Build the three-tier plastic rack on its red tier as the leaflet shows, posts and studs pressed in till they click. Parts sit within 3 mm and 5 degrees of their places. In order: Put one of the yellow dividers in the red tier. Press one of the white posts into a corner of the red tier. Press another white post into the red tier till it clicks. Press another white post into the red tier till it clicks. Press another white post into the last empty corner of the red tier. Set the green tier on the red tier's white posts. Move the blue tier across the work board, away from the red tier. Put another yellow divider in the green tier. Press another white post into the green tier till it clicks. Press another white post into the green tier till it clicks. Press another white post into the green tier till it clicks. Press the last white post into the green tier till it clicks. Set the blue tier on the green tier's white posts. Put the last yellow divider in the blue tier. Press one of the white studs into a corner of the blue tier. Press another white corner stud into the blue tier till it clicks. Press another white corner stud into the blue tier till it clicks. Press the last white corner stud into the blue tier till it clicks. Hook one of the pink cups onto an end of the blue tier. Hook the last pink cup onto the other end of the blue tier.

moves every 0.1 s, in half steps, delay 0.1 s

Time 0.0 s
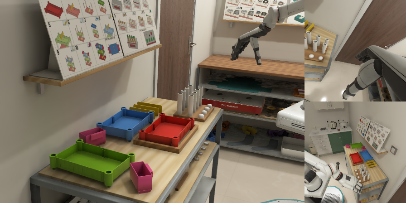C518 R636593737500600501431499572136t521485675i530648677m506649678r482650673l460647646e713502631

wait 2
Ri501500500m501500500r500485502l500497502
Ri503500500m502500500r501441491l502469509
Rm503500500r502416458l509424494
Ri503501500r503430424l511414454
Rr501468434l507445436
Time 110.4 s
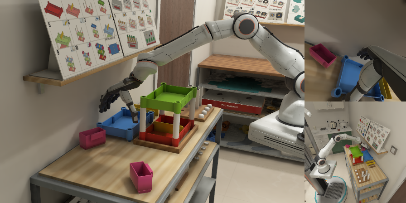C518 R467638623498600501419498558136t521470667i530663668m506663669r482664664l460660637e592534605

R540502584497474499500
R533504569497478499500
R525504551500486500500
R516510531500492500500
R509514514
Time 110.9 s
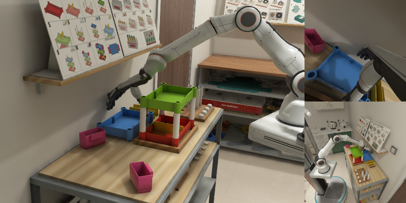C518 R475640641499600500408499540136t521470667i530663668m506663669r482664664l460660637e599527617

R505512503
hold
hold
R502498499
hold
hold
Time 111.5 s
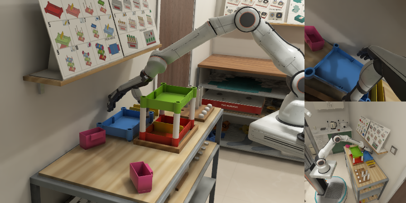C518 R476642642499600500408499539136t521470667i530663668m506663669r482664664l460660637e598528618

hold
R502506499
R502516499
R502528499
R502530499500498500500
R502526499
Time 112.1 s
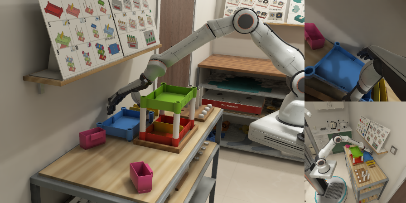C518 R476647642499600500408499539136t521470667i530663668m506663669r482664664l460660637e597530618

R502516499
R502506499
hold
hold
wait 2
Rt500505503i500495504m500495504r500496503l500494504
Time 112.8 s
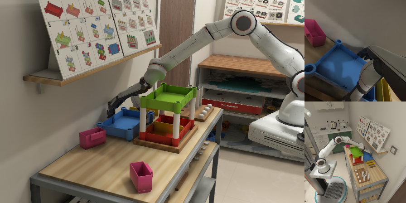C518 R476651642499600500408499539136t521470667i530663668m506663669r482664664l460660637e595532618

hold
Ri500494504m500495504r500495503l500495504
Ri500493504m500494503r500495503l499495503
Ri500493503m500494503r500496503l499493504
Rt500501501i500498501m500494503r500496503l500494503
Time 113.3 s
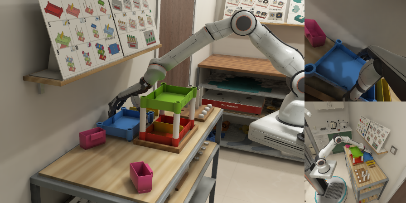C518 R475650642499600500408499539136t521475670i530657673m506657674r483658667l461650644e595532618

Rt500504503i500501499m500495503r500496503l500499501
Rt500505503m500495502r500495503
Rt501501500m500495501r500494502
Rt501507502i500497501m500498500r500494501
Rt500515504i500493503m500496501
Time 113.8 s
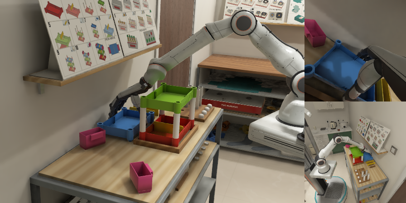C518 R476650642499600500408499539136t521477672i530655673m506650678r483651672l460646646e595532618

Rt500524506i500488504m500494501r500496501l500499500
Rt499525505i500488503m500492501r500494502
Ri500487504m500490501r500498501
R503490501t498522504r500497501
R502476499t498520504i500486504r500495501
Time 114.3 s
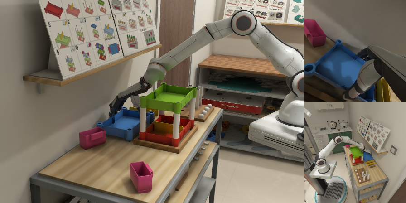C518 R476650642500600500408500539136t522482674i530654674m506652677r482651672l460645647e595532618

R496452489501504504500t497519504i500484505m501488502
R489430466502508506500
R482424443504510507500
R474432424504512507500
R469448411504508505500i499487504m500490501r500496501
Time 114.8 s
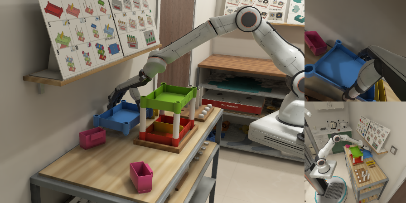C518 R473638635496600501410496543136t521480673i530653674m506651678r482651672l460645647e599527614

R465464404504502505500
R466478400501498504500
R466488400501494502500
R465494398501492502500
R465500398500490500500
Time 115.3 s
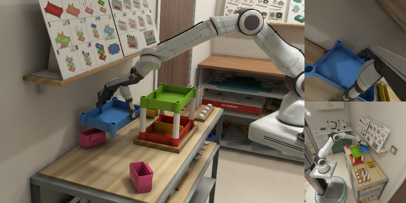C518 R463630609493600503411492545136t521480673i530653674m505651677r482651672l460645647e595530602

R466500400500490500500t497521504m501490501r501496501
R466496402497490499500
R484488406497492497500
R512484414497498497500
R541488419497502497500
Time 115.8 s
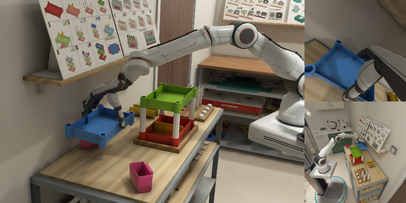C518 R454630582495600503408495538136t521481673i530654674m506651677r483651672l460645647e588541592

R563502423497502497500
R566526432499500496500
R558552446498500494500
R539570464
R520574483
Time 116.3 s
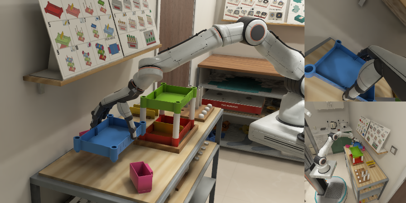C518 R467635562498600501408498539136t521481673i530654674m506651677r483651672l460645646e594536584

R509560495
R504538499
R503522501
R503512501t497519504r500495502
R503506501
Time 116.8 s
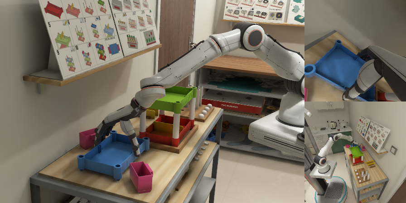C518 R470649560500600500408500539136t521481673i530654674m506651677r483651672l460645647e591541582

hold
Rr500493502
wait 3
Rt499510502i500493502m500495501r500496501
Rt499500500i500499500m500500501r501500500
Rt500499499i500501499m500501499r500501499l500501499
Rt500498499i500501499m500501499r500501499l500502499
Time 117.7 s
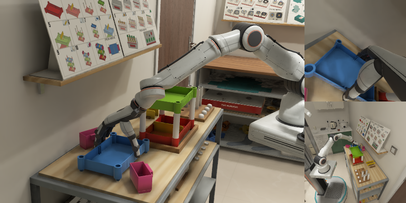C518 R470650560500600500408500539136t520480673i530654674m506652678r483652672l460645647e591542582

R503498501t500498499i500502499m500502498r500502499l500503498
R503494501t500497498i500503498m500503498r500503499l500504498
R502482499t500493495i500508494m500509493r500510494l500510494
R502466499t497493495i500507495m500509493r500509494l500511493
R502446499t499495497i500504497m500507495r500508494l500508494
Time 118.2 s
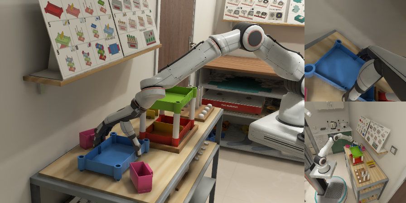C518 R470649560500600500408500539136t521475670i530658671m506657674r483656669l460651643e591541582

R502436499t501498499i500501500l500504497
R502446499
R503462501t502500500
R503482501
Rl500501499
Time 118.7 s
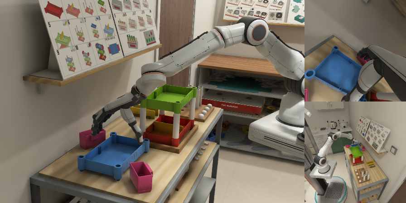C518 R470636560499600500408499539136t521470667i530663668m506663669r483664664l460660637e594536583

hold
hold
hold
Rt500502501i501498502m500499501r500497501
Rt500506504i502493505m501496503r499474504l500491506
Rt502512507i503491506m502491506r500416486l504445514
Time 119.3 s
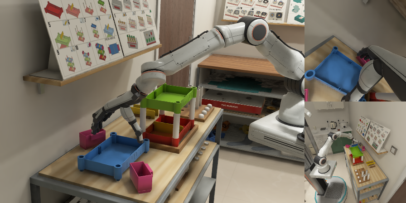C518 R470636560500600500408499539136t522470667i530663668m506663669r483664664l460658638e594536583

Rt503513507i503488507m503488507r503401448l509406486
Rt501509505i502491505m502490506r504429429l508414447
Rt498504502i501494503r502476448l504455438
Ri500498501r501497479l503491463
Rr501500494l502500489
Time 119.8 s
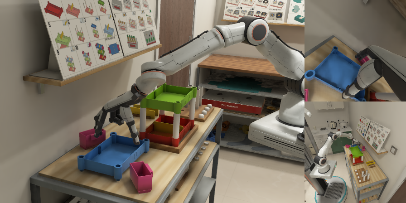C518 R470636560500600500408499540136t523484675i534649677m509650678r485557600l468554600e594536583

R501498504500498500500t500507502i500497501m500497500l501502493
R499496515500494500500t500512502i500492501m500491500
R495494531502488499500t500511501i500487501m500488500
R489490556503480497500t500511500i500489500m500488500
R486490580505472496500t500509499i500490499m500488500
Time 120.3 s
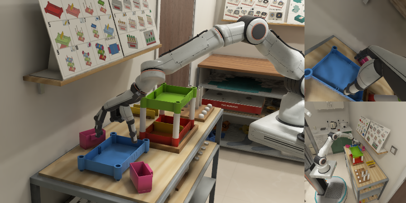C518 R469635563500600501406499535123t522495677i534639679m509641678r486557594l470556585e594535585

R484490593506468498500t500510500i500490500m500488500
R483490596508466499500t499511500i500489500m500488500
R483488598510466499500t499512500i500488500m500488500
R487490597510466499500t500510500i500489500m500488500
R499492595511466501500t500509500i500489500m500488500
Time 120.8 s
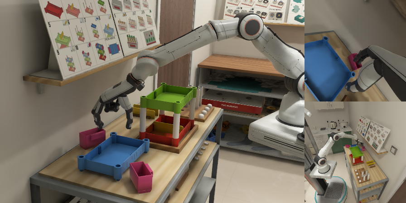C518 R464633587501599510400501506089t521511677i534621678m509622678r486557594l470556585e593533597

R511496593511466501500t500509500i500488500m500488500
R526500586511468501500t500509500i500488500m500488500
R535504583509468501500t500509500i500488500m500488500
R540504578507470502500t500510500i500488500m500488500
R539504576505472503500t500510500i500487500m500488500
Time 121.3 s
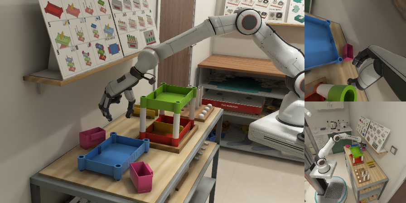C518 R468633612496598521403502474056t521525677i534603678m509603678r486557594l470556585e596529609

R540502573504472501500t500511500i500487500m500488500
R540502573503470501500t500511500i500494500m500495500
R539504576503470501500t500512500i500495500m500495500
R542504583503468501500t500503499i500496499m500497499r500500499
R546506590504466501500t501512496i499491497m500491497r500501497l500500497
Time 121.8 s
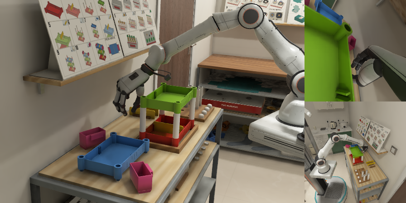C518 R478634633487596524414501448024t521542677i534588678m508589678r486557594l470556585e602525620

R547506594503464501500t500503500i500499500m500499500r499500500l500499500
R546506590503464501500t501510498i499497499m500497499r500500499l500500499
R544508591503464501500t501516495i499494498m500494497r500501496l501501497
R545508593503464501500t500497501i500502501m500502501r500500501l501500501
R543510589503466501500t499492503i501506502
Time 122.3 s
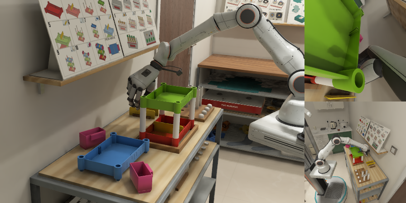C518 R489636658476595522437502423004t522555674i533580676m509581676r486557592l470556582e605526633

R541512581503470501500i501507502r500500503l500500503
R534514565500476500500l500500501
R525514545499482498500
R514516525501490497500
R507518508
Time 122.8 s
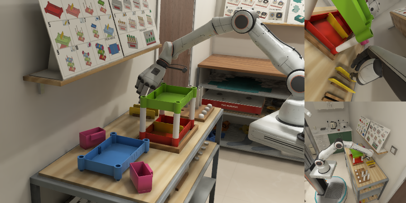C518 R498639677469594516459502409016t521548677i533586678m509585678r486557594l470555585e605534646

R504512499
hold
hold
hold
R503498501
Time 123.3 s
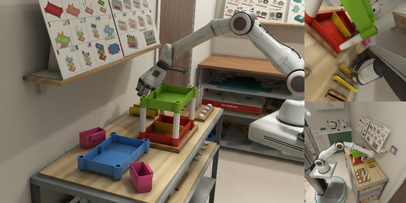C518 R499642678470594517460503409016t521547677i533586678m509585678r486557594l470555585e604535647

hold
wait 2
R502508499
R504518501
R504528501
R503532501
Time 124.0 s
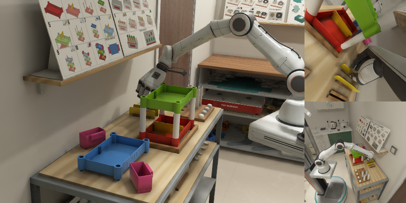C518 R499645678470594517460503409016t521547677i533586678m509585678r486557594l470555585e603536647

R502530499
R504520499
R504506499
hold
hold
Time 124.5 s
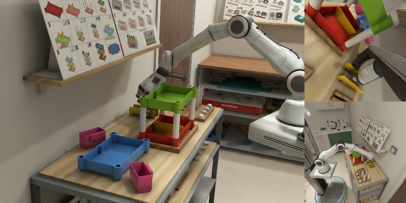C518 R499651678470594517460503409016t521547677i533586678m509585678r486557594l470555585e602539648

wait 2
Rt500506500i500495500m500495500
hold
Rt500506500i500495500m500495500
Rt500505500i500495500m500495500
Rt500505500i500495500m500495500
Rt500505500i500495500m500495500
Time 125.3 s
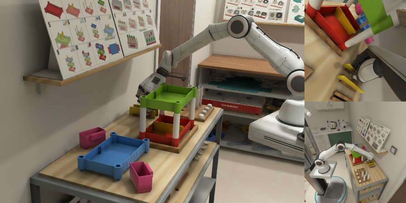C518 R499651678470594517460503409004t521554677i534580678m509579678r486557594l470555585e602539648

R503490501t500502499i500499499m500499499
R503478501t500506497i499497498m500498498r500500498l500500498
R507462502t501510496i499496498m500496497r500500496l501500496
R513450506i499495498r500500496l501501496
R526438510498498501500r500500496l501501496
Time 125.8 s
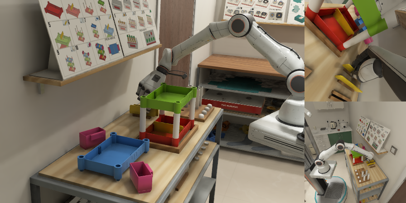C518 R499647679470594517460503409000t521556676i534578678m509578678r486557592l470555583e603537648

R540424514496498501500r500500496l501501496
R551414515496498501500r500500496
R556410509496498499500r499501496l500501497
R554410499496498499500r499501496l500501497
R553408487496498499500
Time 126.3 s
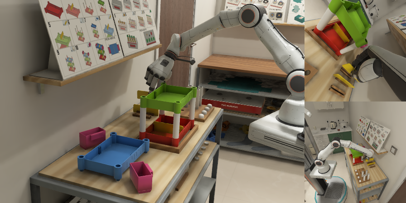C518 R510627681468594514461500408000t522557676i534578678m509578678r486557585l470557577e614525645

R550410473m500495498r500501496l500501497
R547414464
R542418453497500497500
R537424440r500502499l500501499
R534434428497498499500
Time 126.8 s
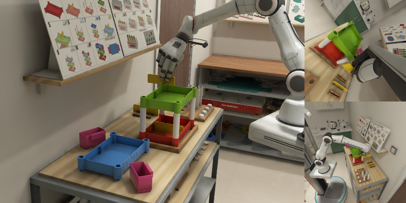C518 R522603673467593512462498408000t522557676i534578678m509577678r486558581l469558573e628512635

R530444417
R525458408r499502499
R521472403496498499500
R516486400
R511498398
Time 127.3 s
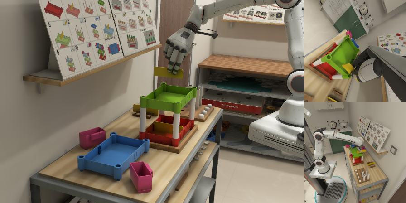C518 R529590650466594511462497407000t522557676i534578678m509577678r486561579l469559572e641504620

R509508398496498499500
R507516405
R505520425496498501500
R504522442
R505522463
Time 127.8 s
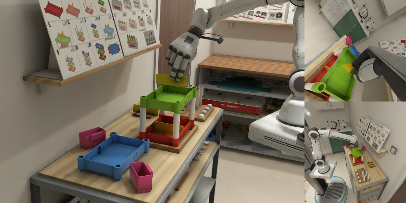C518 R530593625467594509463496407000t522557676i534578678m509577678r485561579l469559572e649501612

R503522484
R501516497
hold
R503500501498500501500
hold
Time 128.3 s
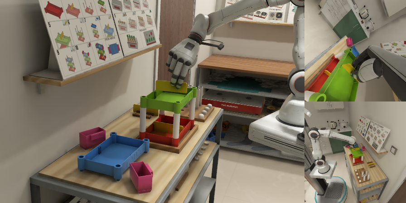C518 R530598619466594508464495407000t522557676i534578678m509577678r485561579l469559572e649501611

hold
hold
R501502497504500505500
R498508494506500506500
R500508494506500504500t502509497i499496499m499495497
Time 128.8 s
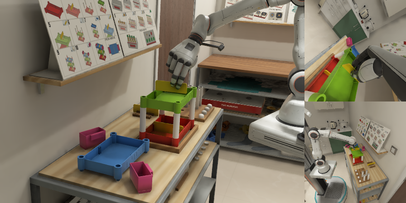C518 R530599619465593509464495407000t522557676i534578678m509577678r485561579l469559572e649501611

R501504497
hold
hold
hold
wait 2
R501500502499496496500
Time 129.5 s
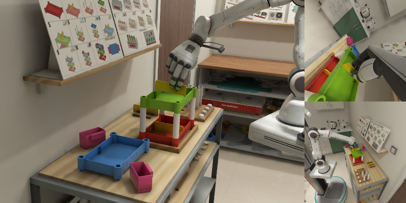C518 R530600618463592511464497407000t522557676i534578678m509577677r485561579l469559572e650501611

R501500504499492492500
R501504502
R501506502
R503506501
R503506501
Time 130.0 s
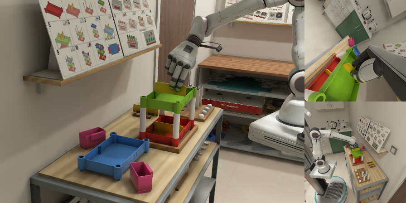C518 R529601619467594509467498406000t522557676i534578678m509577677r485561579l469559572e647502612

hold
hold
R504498499
hold
hold
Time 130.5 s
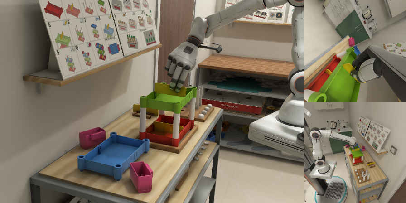C518 R529602619467594509467498406000t522557676i534578678m509577677r485561579l469559572e646502612

R503498501
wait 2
R503506501
R502512499
R502520499
R503522501
R503522501
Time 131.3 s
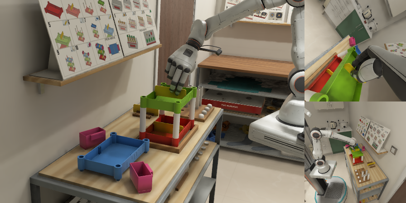C518 R529606619467594509467498406000t522557676i534578678m509577677r485561579l469559572e645502612

R503516501
R504510501
hold
hold
Rt501508498i499494498
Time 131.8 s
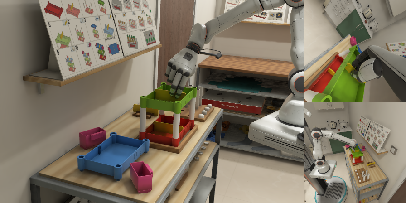C518 R529609619467594509467498406000t522557676i534578678m509577677r485561579l469559572e644502613

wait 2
Rt501504499i499497499m500498499
Rt500500499i499500500m500500501
Rt500499500i500501500m500501500
R502498499t500499500i500502500m500502500
Rt500498500i500503500m500503499
R501494502t500498500i500503500m500503500
R503484501t500491500i500508500m500508500r500497504l501497503
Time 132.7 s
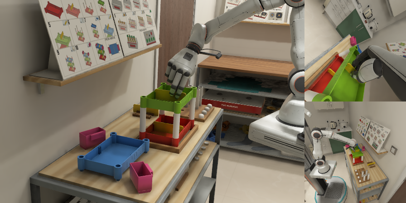C518 R529609618467594509467498406004t522554676i534580678m509579678r485561579l469559572e644502613

R503470503t500486500i500512500m500513500r501496505l500498504
R508458512499504498500t500487500i500512500m500512500r500497509l501497508
R514452529497508497500i500507500r500499505l501500505
R522460556496514495500r500500503l501500503
R532472580498520492500r500500503l501500502
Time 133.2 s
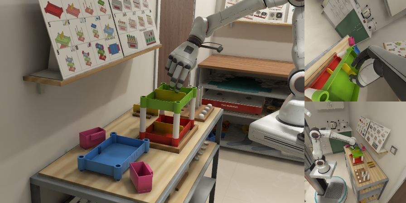C518 R531600622468594510464497407033t521540676i534594678m509594678r486557588l469556580e648501612

R539484595497526490500r500499504l500500502
R541492600494526489500r500500503l500500502
R539502601494526487500r500500503l500500503
R539510601494526487500
R538520599492524488500r500500502
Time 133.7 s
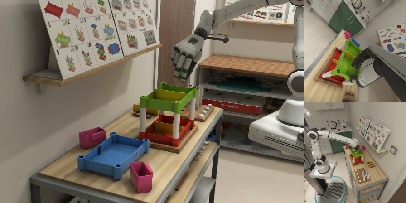C518 R541597646478597510444496417034t521539676i534594678m509594678r486557592l469556583e650501614

R538528599492524488500l501499501
R537536595494524487500
R537536595494526489500
R539536595493526492500
R540536597496526493500
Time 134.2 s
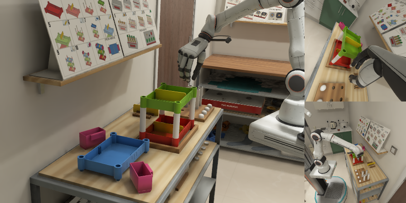C518 R552604672489599505426496432034t521539676i534594678m509594678r486557594l470555585e645504625

R539536595496526495500
R538536591496526495500
R537536587496526495500
R533536584497524497500
R528532567499520498500
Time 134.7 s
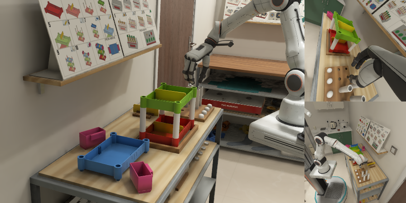C518 R563614697495600500412496453034t521539676i534594678m509594678r486557594l470555585e642508638

R521528546499514498500
R510524524
R505522509502502499500
R501512497
hold
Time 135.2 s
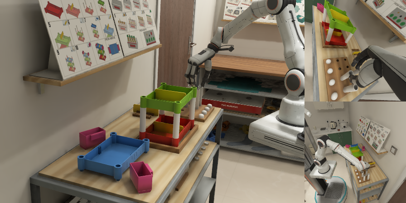C518 R567622708496600498407496463034t521539676i534594678m509594678r486557594l470555585e641512646

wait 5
R501498497
hold
hold
hold
R502508499
